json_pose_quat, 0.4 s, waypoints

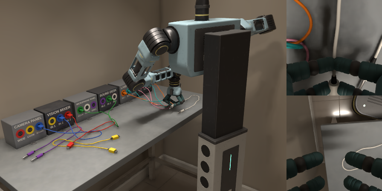R 330 -370 141, 0 0 -100, -25 97 1, 24, tips 19 -20 109, 19 20 109, -19 20 109, -19 -20 109. L 314 -48 21, 1 0 -100, -87 -50 -1, 0, tips 19 5 107, 19 -5 107, -19 -11 108, -19 11 107. Base. Camera -907 904 641, 81 -49 -33, -53 -85 -4
{"right": {"position": [0.330, -0.370, 0.141], "rotation": [0.001, 0.127, -0.992, -0.003], "gripper": 0.024, "thumb": [0.019, -0.020, 0.109], "index": [0.019, 0.020, 0.109], "middle": [-0.019, 0.020, 0.109], "ring": [-0.019, -0.020, 0.109]}, "left": {"position": [0.314, -0.048, 0.021], "rotation": [0.002, -0.865, 0.502, -0.006], "gripper": 0.000, "thumb": [0.019, 0.005, 0.107], "index": [0.019, -0.005, 0.107], "middle": [-0.019, -0.011, 0.108], "ring": [-0.019, 0.011, 0.107]}, "base": [0.000, 0.000, 0.000]}

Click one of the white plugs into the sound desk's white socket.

{"right": {"gripper": 0.025}, "left": {"position": [0.329, -0.027, 0.179], "rotation": [0.027, -0.738, 0.660, -0.134], "thumb": [0.019, -0.009, 0.093], "index": [0.019, 0.015, 0.085], "middle": [-0.019, 0.010, 0.086], "ring": [-0.019, -0.010, 0.086]}}
